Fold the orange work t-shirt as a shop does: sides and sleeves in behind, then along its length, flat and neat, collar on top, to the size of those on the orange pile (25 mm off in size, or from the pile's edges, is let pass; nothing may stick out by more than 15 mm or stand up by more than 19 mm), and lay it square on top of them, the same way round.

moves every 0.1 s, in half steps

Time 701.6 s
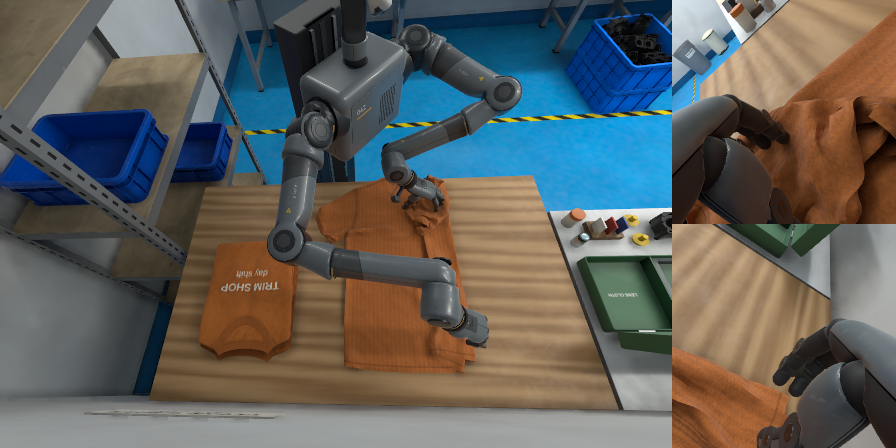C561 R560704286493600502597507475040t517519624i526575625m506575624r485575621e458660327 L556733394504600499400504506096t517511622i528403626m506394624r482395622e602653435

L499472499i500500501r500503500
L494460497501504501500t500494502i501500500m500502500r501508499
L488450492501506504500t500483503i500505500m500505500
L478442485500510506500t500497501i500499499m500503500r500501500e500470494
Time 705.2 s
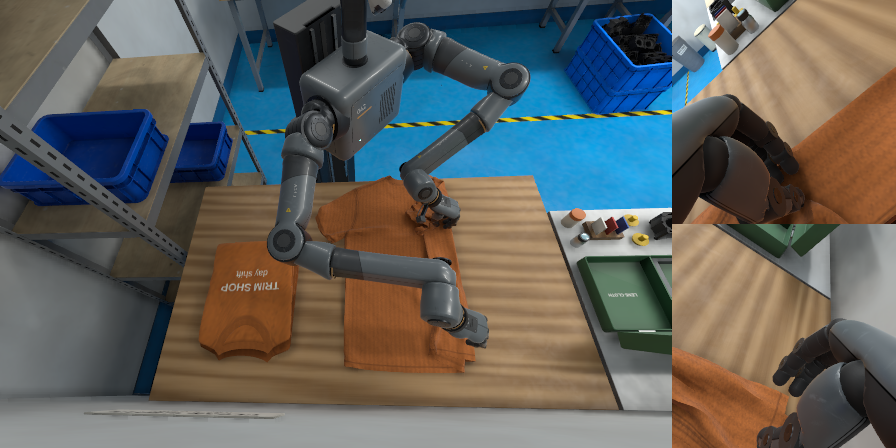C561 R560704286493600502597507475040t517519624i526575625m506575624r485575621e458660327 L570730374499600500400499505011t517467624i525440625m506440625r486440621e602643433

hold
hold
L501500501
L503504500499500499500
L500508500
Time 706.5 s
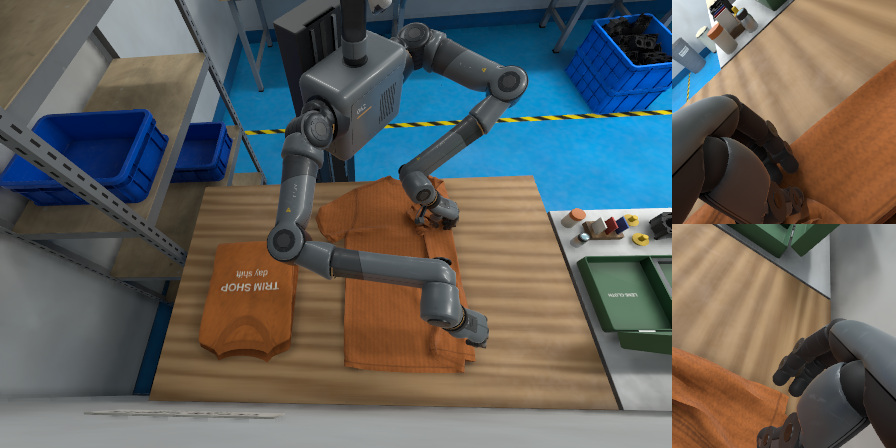C561 R560704286493600502597507475040t517519624i526575625m506575624r485575621e458660327 L570732374501600500400501505012t517467623i525438624m506439624r486438621e602645432

L493502501t500507500i500495500m500493500r500496500
L491502502t500508501i500495500m500494500
L491504502t501511501i501492500m500491500r499494500
L493504501t501510501i501493500
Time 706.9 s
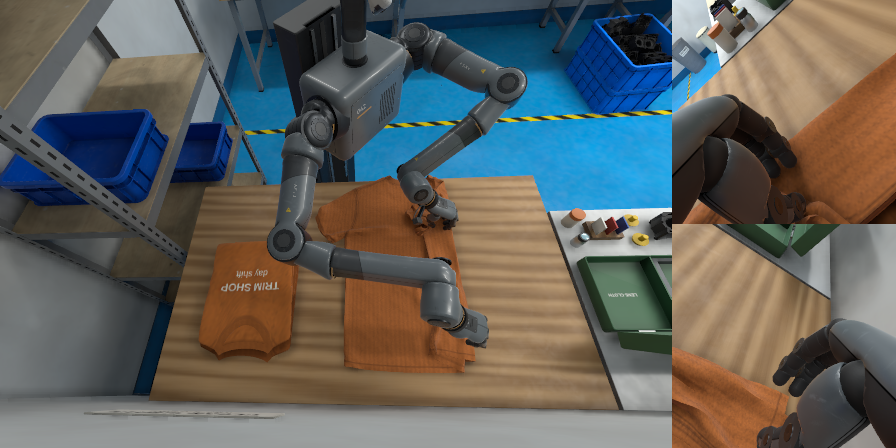C561 R560704286493600502597507475040t517519624i526575625m506575624r485575621e458660327 L569732374501600500400501505024t517473623i525433624m506432624r486434621e601645432

L493504501t501512501i501491500m500491500r499494500
L492504500499500499500t500511501i501492500m500493501
L490504501t500514501i501491500m500491501r500495500
L490504501t500513500i501493500m500493500r500495500
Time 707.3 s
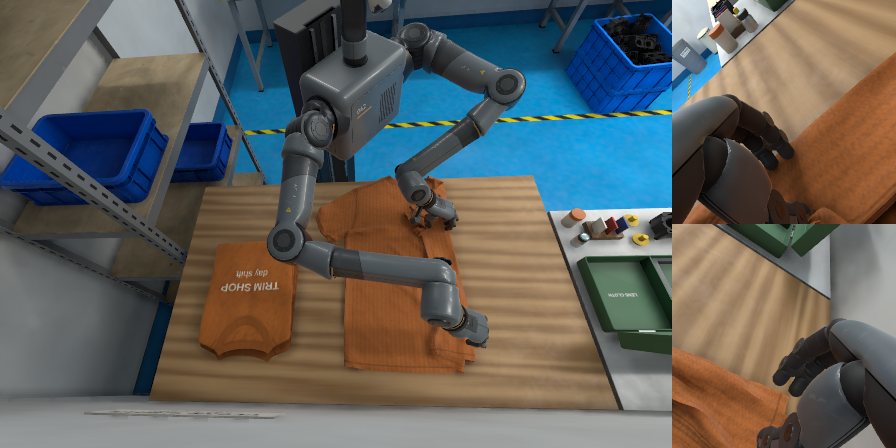C561 R560704286493600502597507475040t517519624i526575625m506575624r485575621e458660327 L567732374502600499400502505045t517483623i526422624m506421625r485427621e600646431

L491504502t500514500i501493500m500495500r499494500
L491504502501500499500t500513500i500497500m500499500r499494500
L491504502t500511499i500500501r500495500
L492504500t499510499i500499500m500498500r499494500
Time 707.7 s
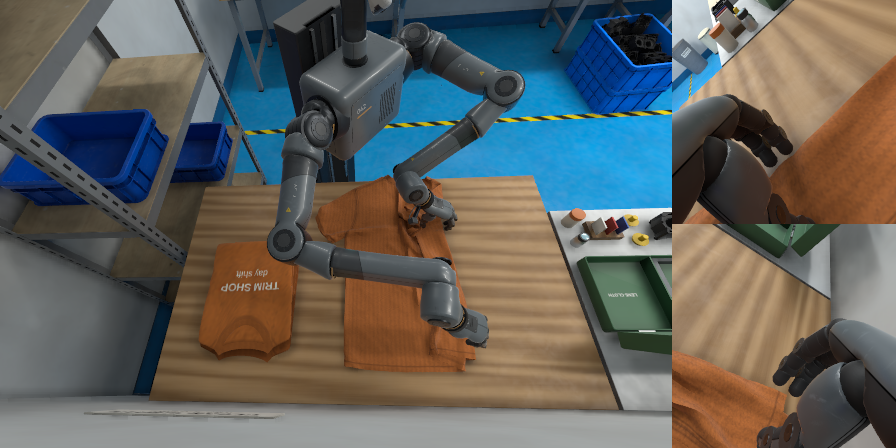C561 R560704286493600502597507475040t517519624i526575625m506575624r485575621e458660327 L566732375502600500400502505060t517494623i527417625m506418625r484420621e600646430

L492504500i500499500
L491504502t500508500i500496500m500495500r499494500
L491504502t500505500
L490504501t500506500i500495500m500495500r500495500
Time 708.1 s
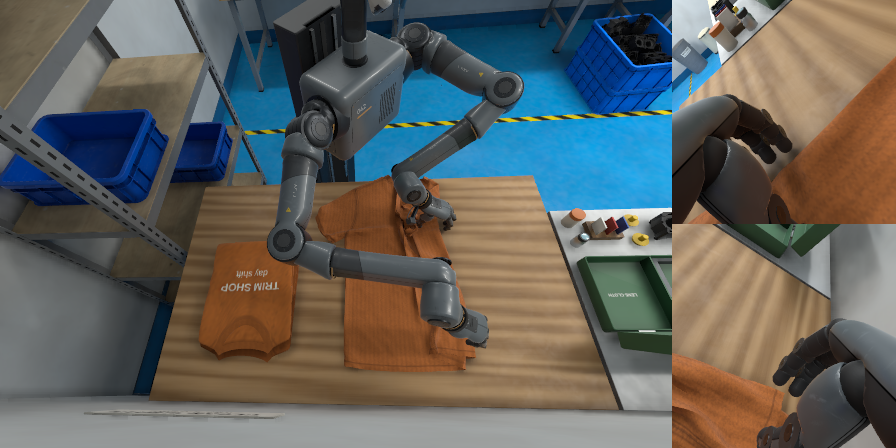C561 R560704286493600502597507475040t517519624i526575625m506575624r485575621e458660327 L564732375502600500400502505070t517500623i527414625m506413625r484413621e599647429

L490502501500500497500i500496500m500496500r500496500
L492502500i500496500m500496500r500496500
L492504500t500504500i500496500m500496500r500496500
L493504501i500496500m500496500r500496500
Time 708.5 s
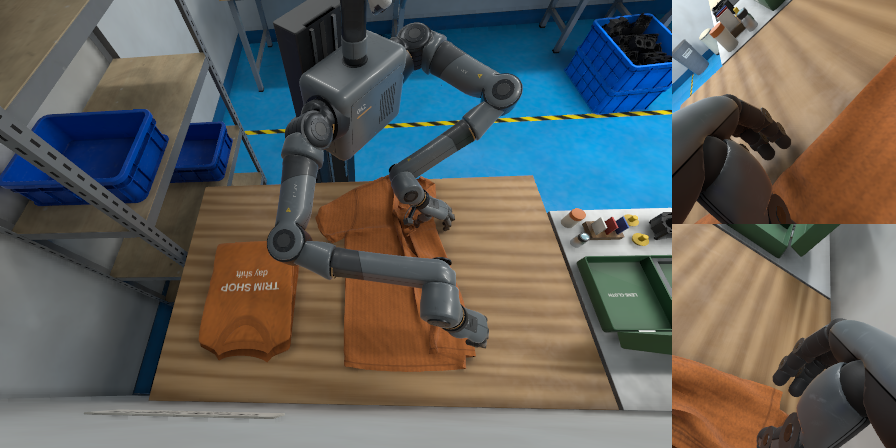C561 R560704286493600502597507475040t517519624i526575625m506575624r485575621e458660327 L563732375502600500400502505079t516504623i528409625m506408625r483408621e598647428

L493504501t500506500i500495500m500495500r500495500
L490504501t501504500m500497500r500497500
L490502501t501506499i500495500m500495500r500495500
L491502502500500497500
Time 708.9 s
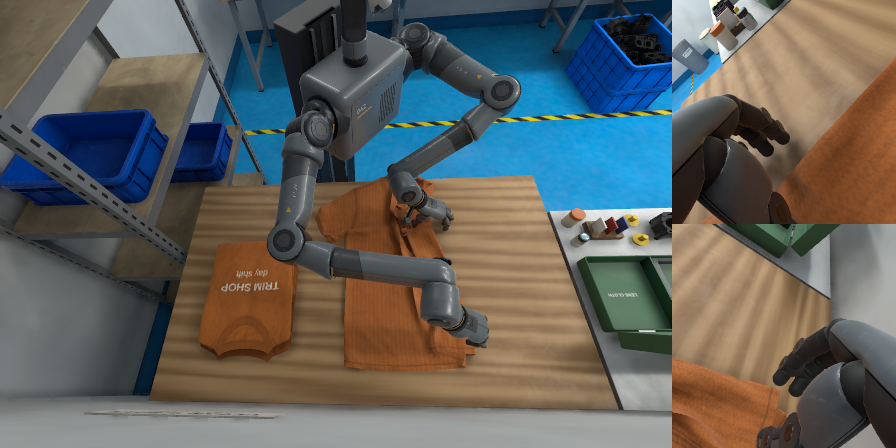C561 R560704286493600502597507475040t517519624i526575625m506575624r485575621e458660327 L561732375502600500400502504089t517508623i528403625m506403625r483403621e598648428

L493504501t501506498i501495500m500494500r499494500
L492504500t500503499i500498500m500497500r500498500
L492502500t500506498i500495499m500494500r499495500
L493502501t501504499
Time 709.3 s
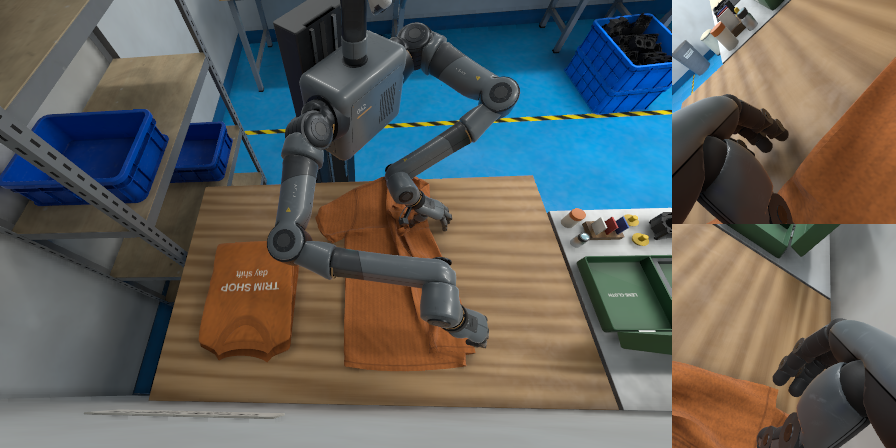C561 R560704286493600502597507475040t517519624i526575625m506575624r485575621e458660327 L560732375503600500400503504096t517513621i529397624m506397625r482397621e597649427

L496504501t501502499
Lt501499500
Lt500497501
Lt501495502
Lt501494502
L500502500t501493502
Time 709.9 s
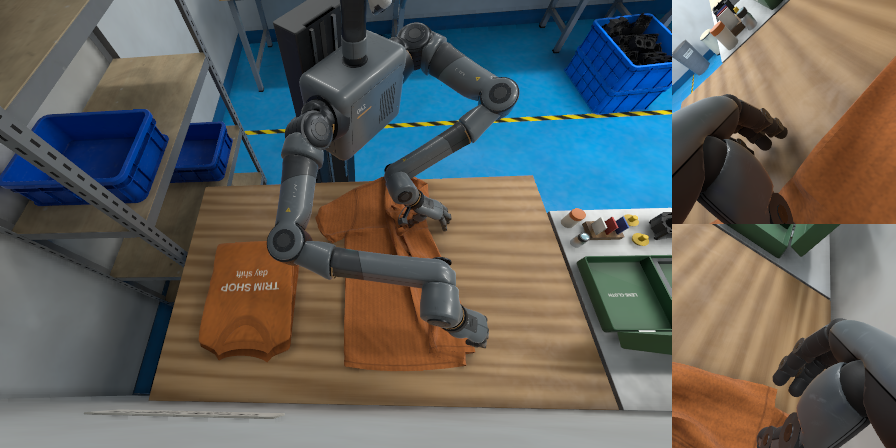C561 R560703286494600502597507475040t517519624i526575625m506575624r485575621e458660327 L559733375503600500400503505096t518512622i529396624m506395625r482396621e596649427

Lt500493502
L501502499500500497500t500494501
Lt500496500
L503504500
Lt500498500
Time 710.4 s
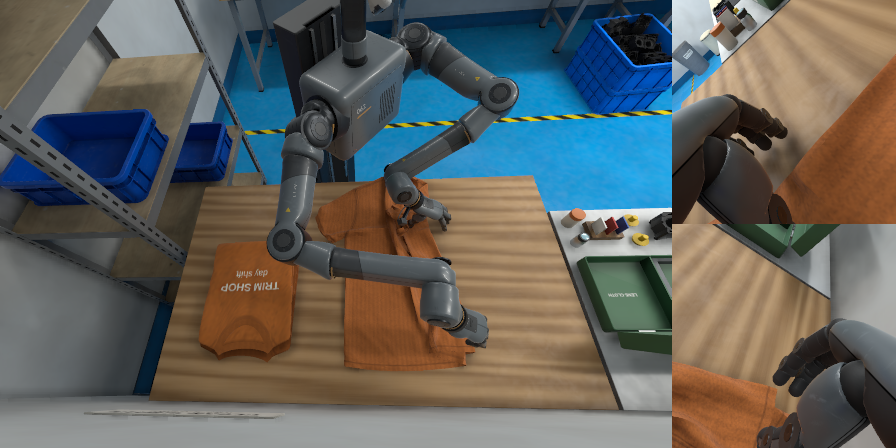C561 R560703286494600502597507475040t517519624i526575625m506575624r485575621e458660327 L559732375503600500400503505096t517508622i529396624m506395625r482396621e596649426

hold
hold
hold
hold
hold
hold
hold
hold
hold
hold
hold
hold
hold
hold
hold
hold
hold
hold
hold
hold
Lt501497501
hold
hold
hold
hold
hold
hold
Lt500497501
hold
hold
hold
hold
hold
L501504501
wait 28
L504504502
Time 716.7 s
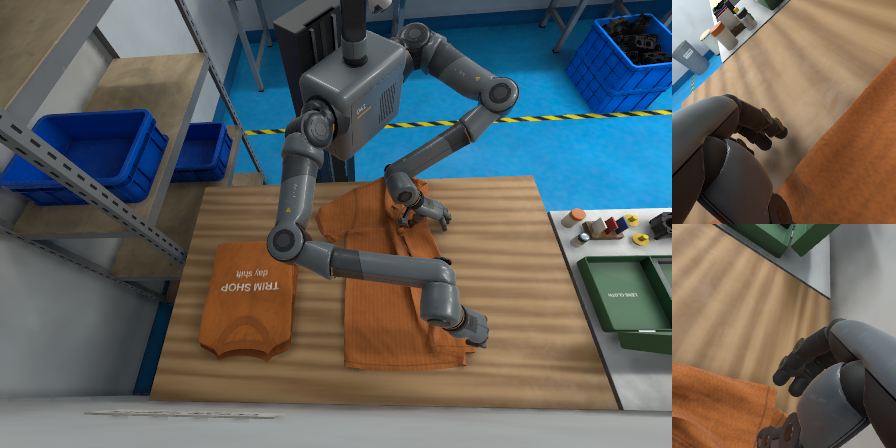C561 R560703286494600502597507475040t517519624i526575625m506575624r485575621e458660327 L559732375503600500400503505096t517509622i529396624m506395625r482396621e596649427

L508502500499500496500
L513502499500500494500
L518502499
L521504500500500494500
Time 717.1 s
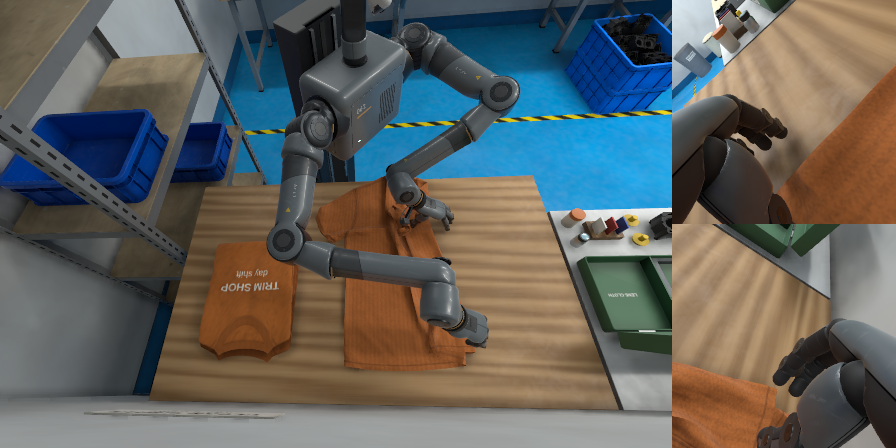C561 R560703286494600502597507475040t517519624i526575625m506575624r485575621e458660327 L562732375505600500400505505096t517510622i529396624m506395625r482396621e597648427

L521502500
L521502500
L521502500499500496500
L521502500
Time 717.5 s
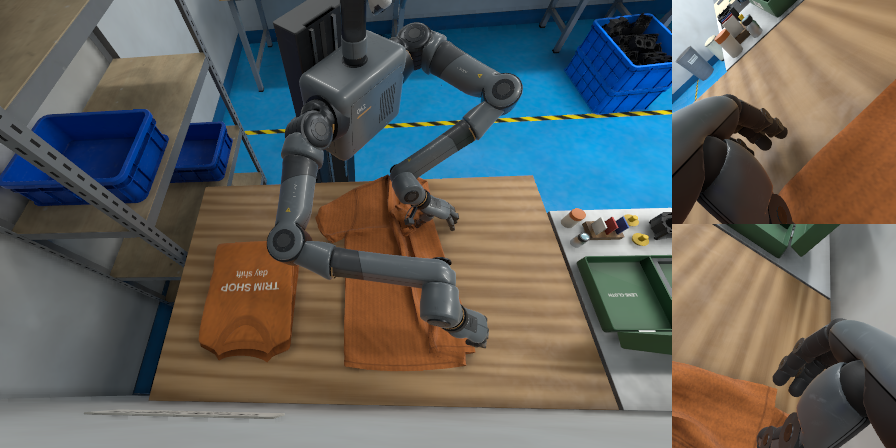C561 R560703286494600502597507475040t517519624i526575625m506575624r485575621e458660327 L566732375506600499400506505096t517510622i529396624m506395625r482396621e598647429

L521502500
L521502500
L521502500
L521502500
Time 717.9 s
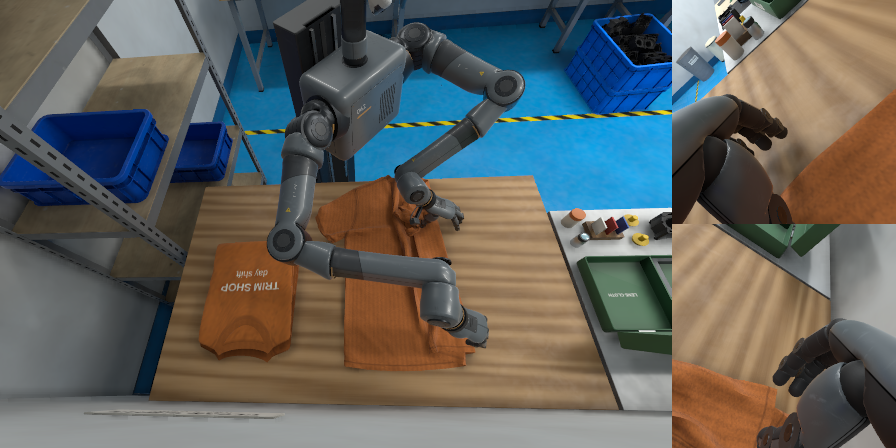C561 R560703286494600502597507475040t517519624i526575625m506575624r485575621e458660327 L570732375506600499400506505096t517510622i529396624m506395625r482396621e600646430

L521502500
L521502500
L520502498
L520502498
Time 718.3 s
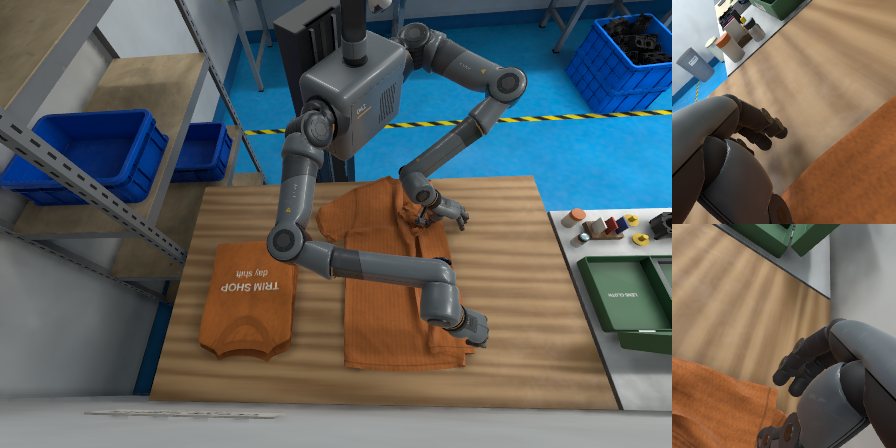C561 R560703286494600502597507475040t517519624i526575625m506575624r485575621e458660327 L573732374506600499400506505096t517510622i529396624m506395625r482396621e602645432

L518502499
L518502499
L516502499
L511502500
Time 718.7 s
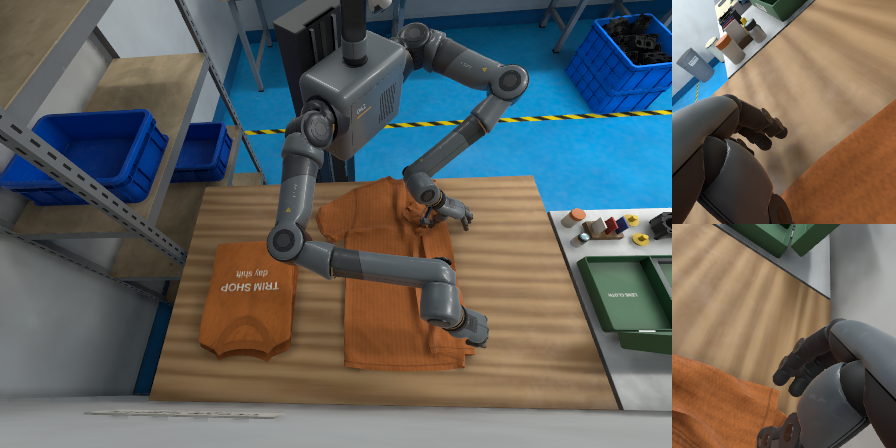C561 R560703286494600502597507475040t517519624i526575625m506575624r485575621e458660327 L576732374507600499400507505096t517510622i529396624m506395625r482396621e603645434

hold
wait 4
L503502500501500499500
hold
hold
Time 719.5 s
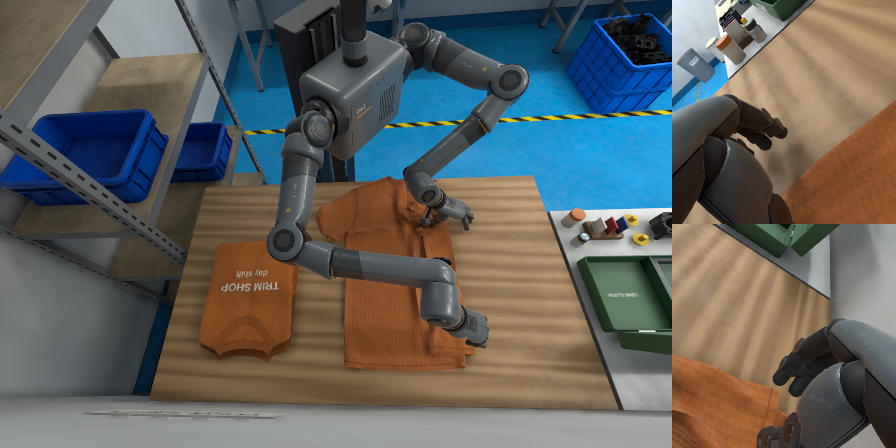C561 R560703286494600502597507475040t517519624i526575625m506575624r485575621e458660327 L577732374507600500400507505096t517510622i529396624m506395625r482396621e603645434

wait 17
Lt501497501
hold
hold
hold
hold
hold
hold
hold
hold
hold
hold
Lt500497500
hold
hold
hold
hold
hold
hold
hold
hold
Lt501497501
hold
hold
hold
Lt500497501
hold
hold
hold
hold
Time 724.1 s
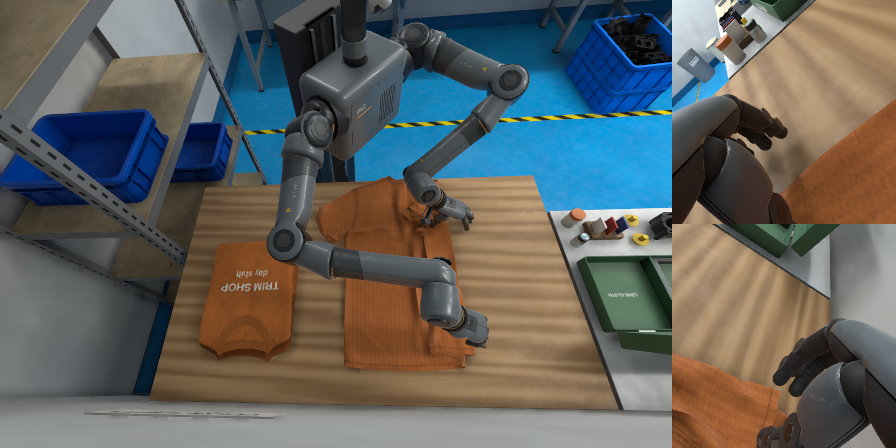C561 R560703286494600502597507475040t517519624i526575625m506575624r485575621e458660327 L577732374507600500400507505096t517509622i529396624m506395625r482396621e603645434

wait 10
Lt501498500
hold
hold
hold
hold
hold
hold
hold
Lt500497501
hold
hold
hold
hold
Lt500498500
hold
hold
hold
Lt501497501
hold
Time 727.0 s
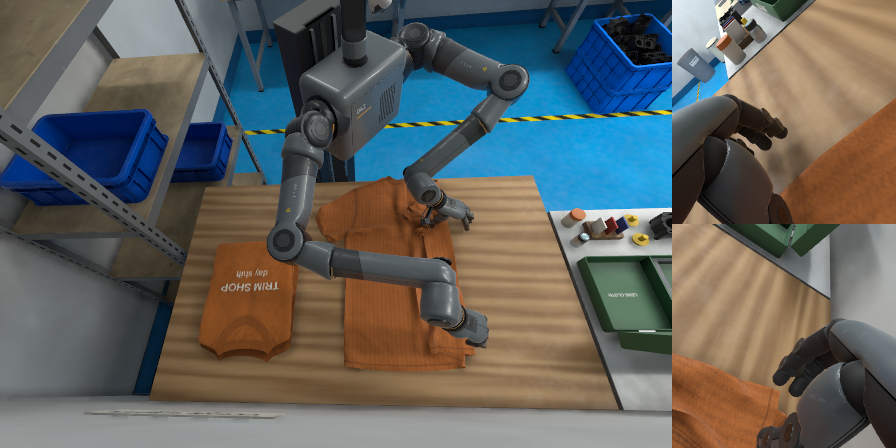C561 R560703286494600502597507475040t517519624i526575625m506575624r485575621e458660327 L577732374507600500400507505096t517509622i529396624m506395625r482396621e603645434

L506502500
L510502499
L513502499t500497501
L514502501
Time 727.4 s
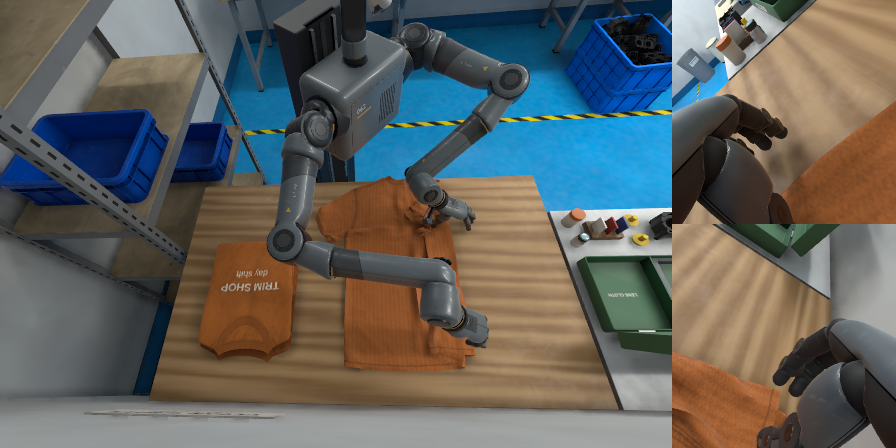C561 R560703286494600502597507475040t517519624i526575625m506575624r485575621e458660327 L578732374507600500400507505096t517509622i529396624m506395625r482396621e603644435

L514502501
L513502499
L511502500
L508502500t500497500
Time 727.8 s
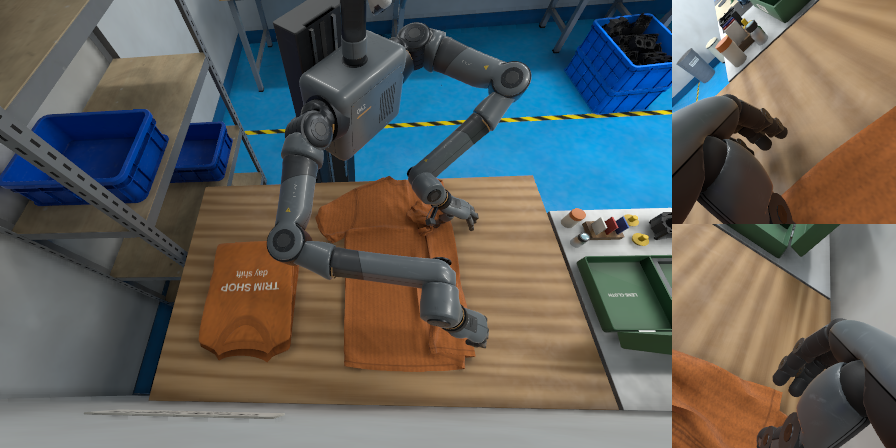C561 R560703286494600502597507475040t517519624i526575625m506575624r485575621e458660327 L580732374507600500400507505096t517509622i529396624m506395625r482396621e604644436

hold
L504502502
hold
Lt501497501
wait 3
Lt500497501
L503498500501500501500t500494502i500505501m500505500r500504500
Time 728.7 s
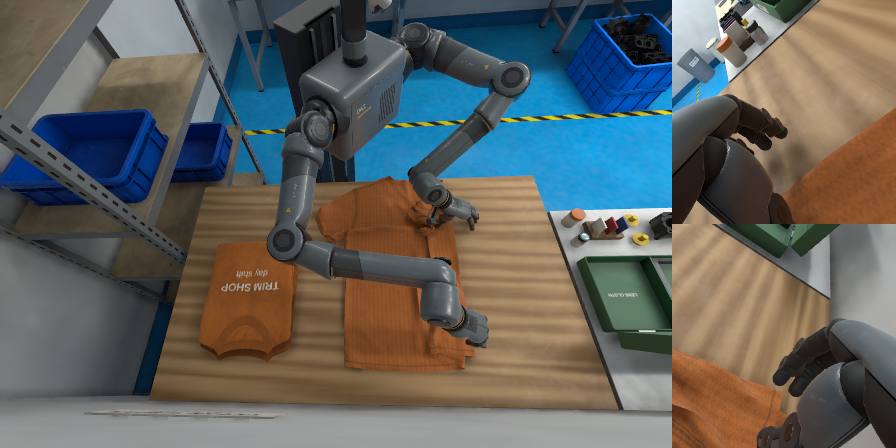C561 R560703286494600502597507475040t517519624i526575625m506575624r485575621e458660327 L581732374507600500400507505096t517508622i529396624m506395625r482396621e604644436

L503490500
L499476501500500503500t499495502i499506501r500504500
L493460504500502503500i500501500m500499500r500505500
L480448508500506503500t500489501i500505501m500502500r500505500
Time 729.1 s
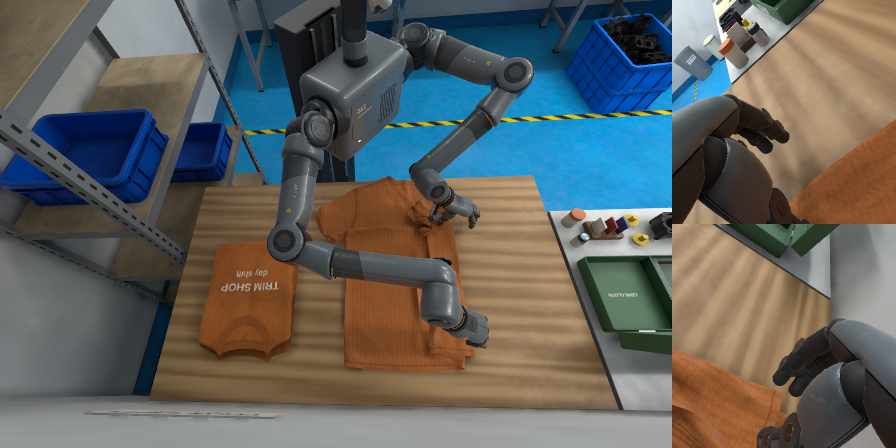C561 R560704286493600502597507475040t517519624i526575625m506575624r485575621e458660327 L581727375504600500400504505086t517503624i528402625m506399625r483401621e606641438

L460440512501510504500t500501499i500501500r500501500
L440440517501512504500t500498499i499506500m500508500r500504500e497470497
L423446522501514504500i499507499m500510500r500504500e489476485
L411454524501514504500t500493499i499509499m500512500r501510500e484486477
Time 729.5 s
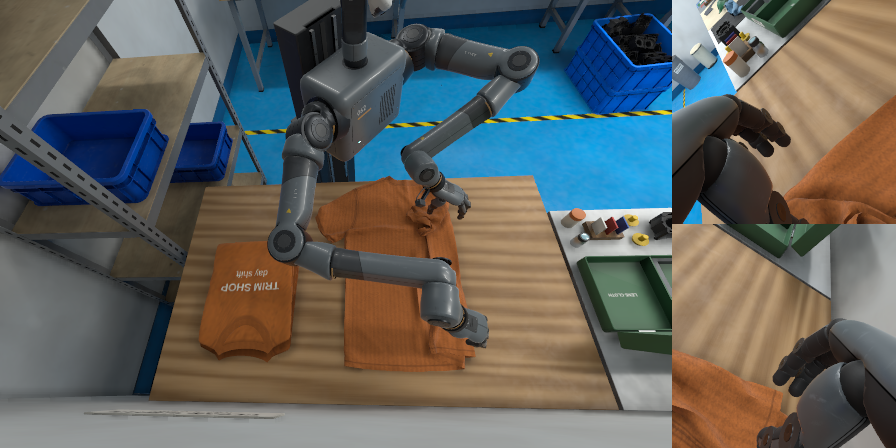C561 R560704286493600502597507475040t517519624i526575625m506575624r485575621e458660327 L568714378501600500401501514075t517499624i528408625m506406625r483406621e606636438

L408462524501514504500t500494500i500501500m500501500r500506500e480490469
L413472523503512506500t501481500i499507501m500504500r501506500e477494466
L420480522503510506500t500498500i500505500m500504500r500502500
L441488516501508504500t500498500i500503500r500505500
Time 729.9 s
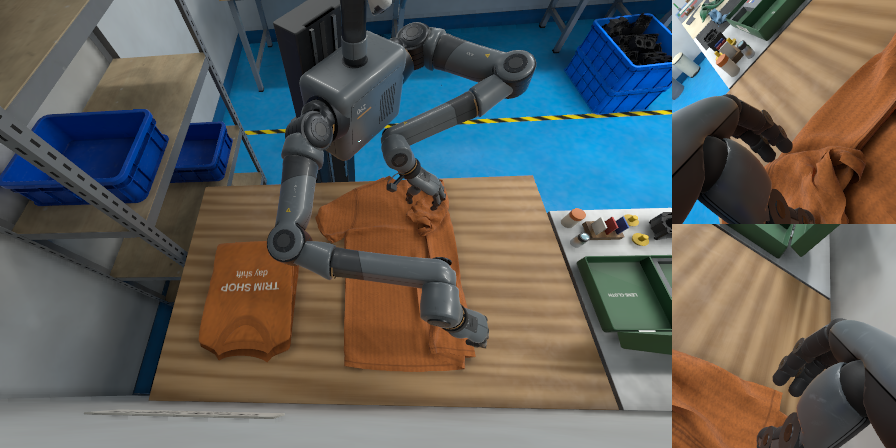C561 R560703286493600502597507475040t517519624i526575625m506575624r485575621e458660327 L548707383498600501403497523055t517486624i527416625m506413625r484413621e600634430

L474496507t499502500i500503500m500505500r500505500
Lt500492500i500504500m500502500
Lt501478497i499513499m500505499
Lt500499500i500501500m500502500
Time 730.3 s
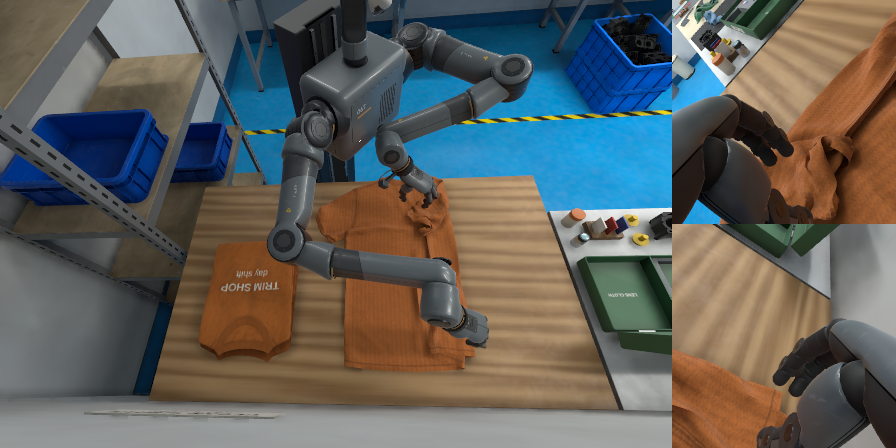C561 R560704286493600502597507475040t517519624i526575625m506575624r485575621e458660327 L545707384497600501403497525044t517480624i526422625m506418625r484418621e599635429

Lt500507500i500497500
hold
hold
L516500494500496500500t500497500i500503500m500503500r500503500
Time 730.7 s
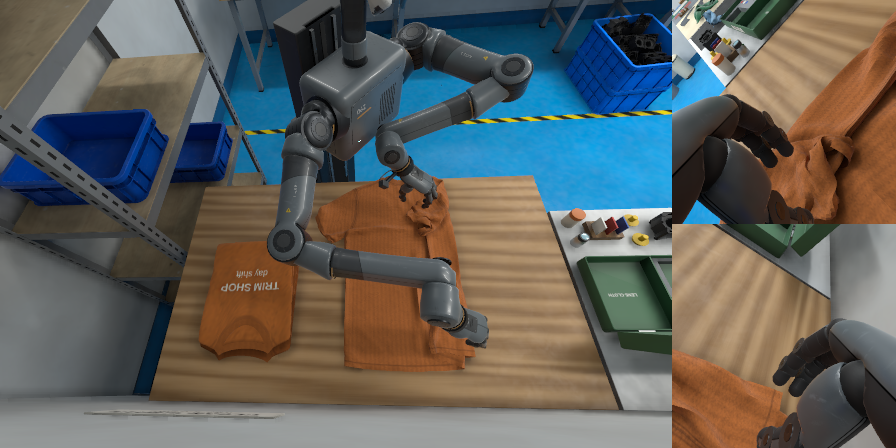C561 R560704286493600502597507475040t517519624i526575625m506575624r485575621e458660327 L545707384497600501403496525051t517486624i527419625m506419625r484418621e599635429

L530502489500494503500t500495500i500505500m500505500r500505500
L539506483501492504500i500505500m500505500r500505500
L543508482501490504500t500496500i499505500m500505500r500505500
L546512479500490503500t500496500m500501500r500505500
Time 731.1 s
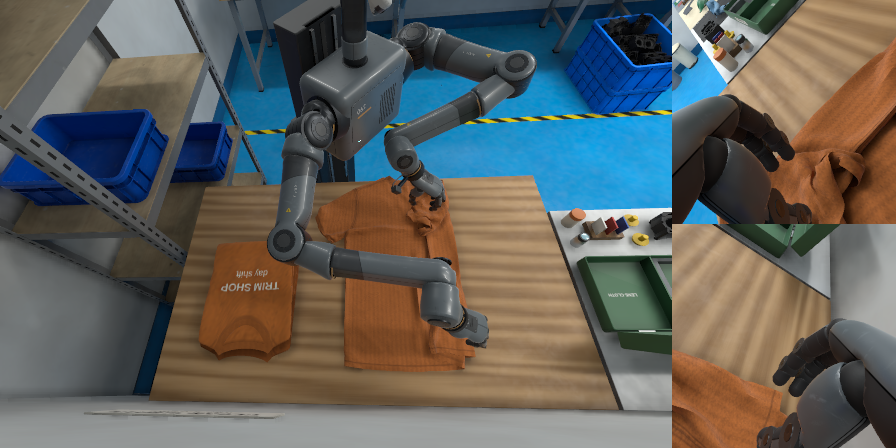C561 R560704286493600502597507475040t517519624i526575625m506575624r485575621e458660327 L553708381494600502402494519040t517482624i526425625m506424625r485424621e603635433

L548516478500490503500t501486497i499509498m500504499r500505500
L548520478501488504500t500498500i500502500m500503500
L546522477500486506500t500494499i500505499m500503499r500503500
L545530475500486506500t499503501i500499500m500501500e507512510
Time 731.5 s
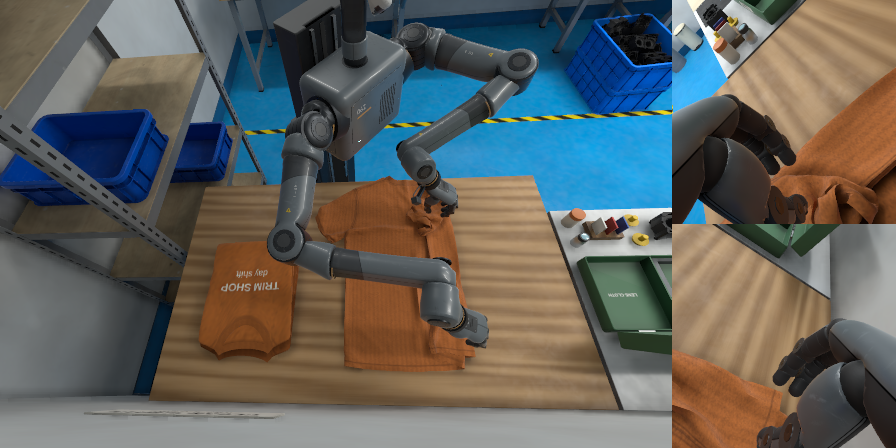C561 R560704286494600502597507475040t517519624i526575625m506575624r485575621e458660327 L563712376490600501401490510029t517475623i526430624m506428624r485429621e606637437

L541536476500488506500t500498500i500502500m500501500e507512505
L528540483500490503500t501491498i500505499m500503500
L515542489500492500500t499500500i500499500m500499500
L506542495t499505501i500497501m500501501
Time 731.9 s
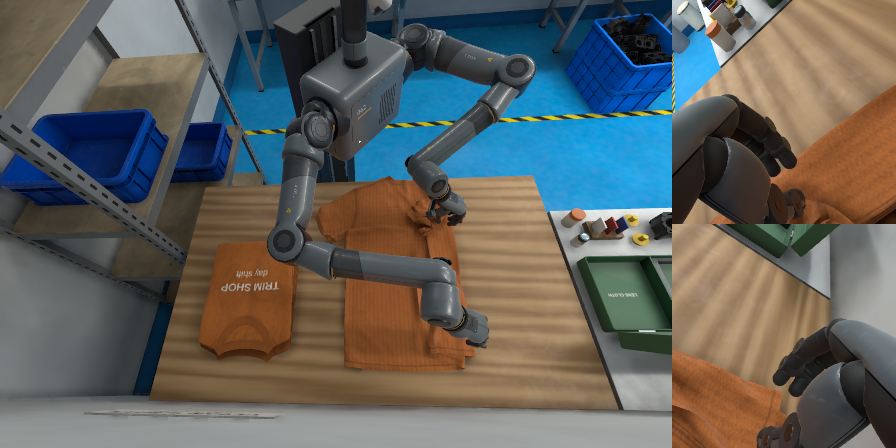C561 R560704286493600502597507475040t517519624i526575625m506575624r485575621e458660327 L570720372488599501401488503021t518470622i525434624m506430624r485430621e605641437

L503540497497498500500
L500536500m500501500
L500526500
L499514501
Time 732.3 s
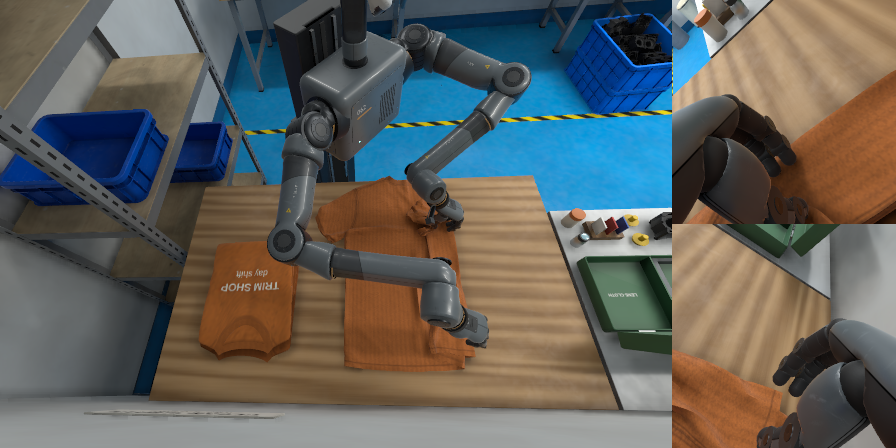C561 R560704286493600502597507475040t517519624i526575625m506575624r485575621e458660327 L570729371488599500401488501030t516477624i526429625m506430624r485430621e605646437

hold
L500500500
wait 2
L500506500
L501512501
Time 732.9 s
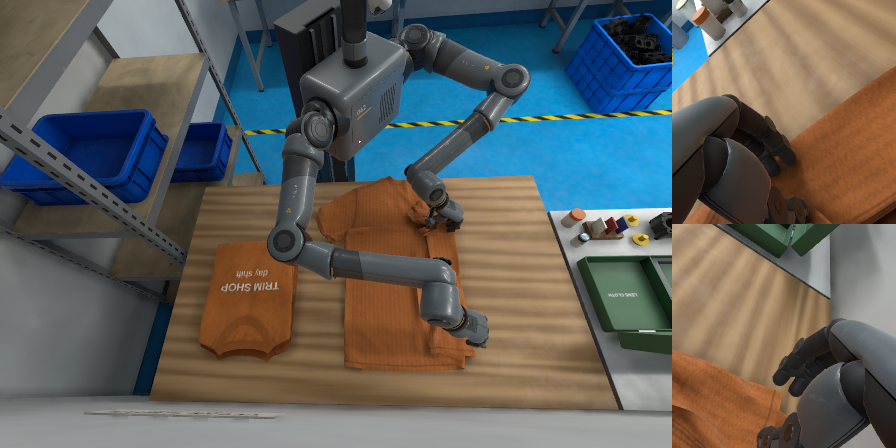C561 R560704286493600502597507475040t517519624i526575625m506575624r485575621e458660327 L570730371488599500401488501030t516477624i526429625m506430624r485430621e605647436

L500512503
L499508501
L499508501
hold
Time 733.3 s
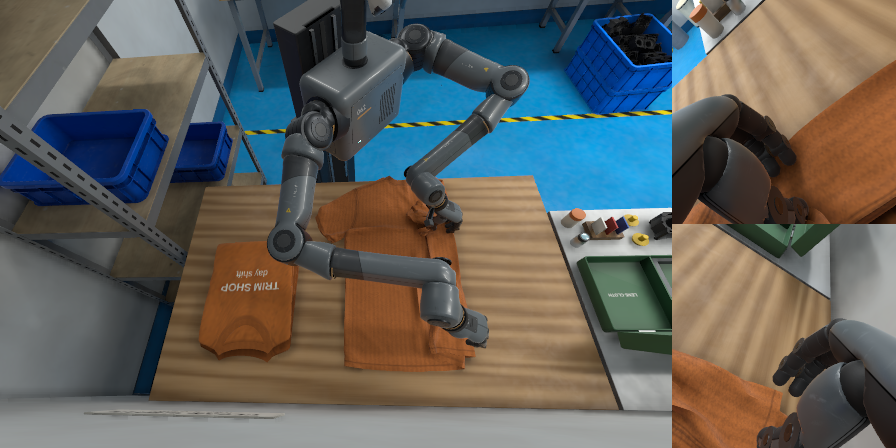C561 R560703286494600502597507475040t517519624i526575625m506575624r485575621e458660327 L570731372488599500401488501030t516477624i526430625m506430624r485430621e604648436

L499506501501500501500
hold
Lm500499501
hold
Li500501500
hold
Li500501499
L499506501501500501500
hold
Lt500502500i500498500m500496500r500497500
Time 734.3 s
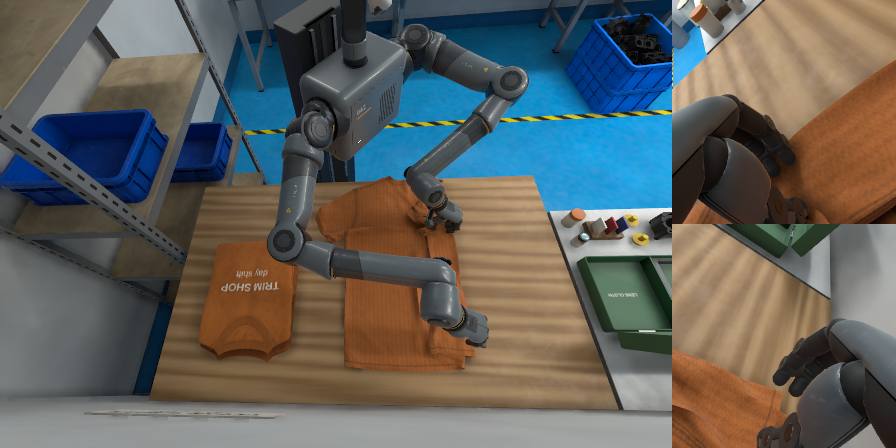C561 R560704286494600502597507475040t517519624i526575625m506575624r485575621e458660327 L570732372488599500401488501030t516477624i526430624m506430625r485430621e604648436

L496504501i500497501r500496500
L493506501501500499500t500503500i500496501m500494501r500496500
L493506501t500504500i500495501m500493501r500496500
L493506501500500497500t500502500r500498500
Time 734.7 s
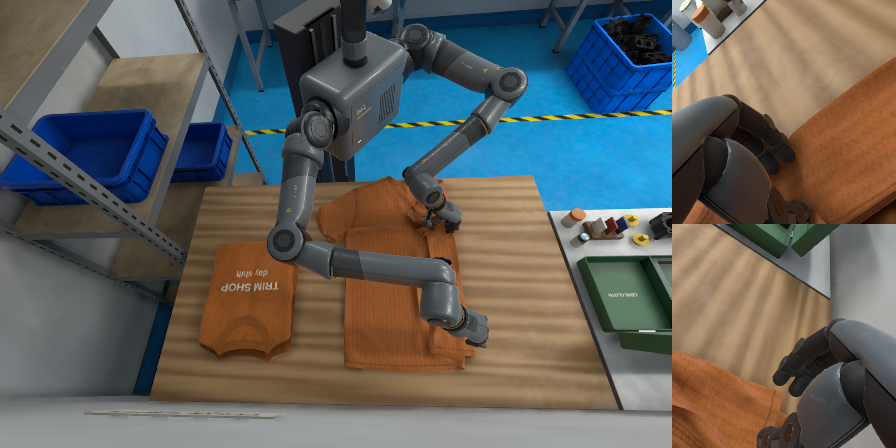C561 R560703286494600502597507475040t517519624i526575625m506575624r485575621e458660327 L569732372489599500401489501036t516480624i526427625m506426624r485426621e603648435

L493506501t500504500i501493500m500492500r500497500
L496506501501500499500t501502500i500495500r500499500
L496506501t501506500i501492500m500491500r500496500
L494504500501500499500t500504500i501494500m500494501r500498500
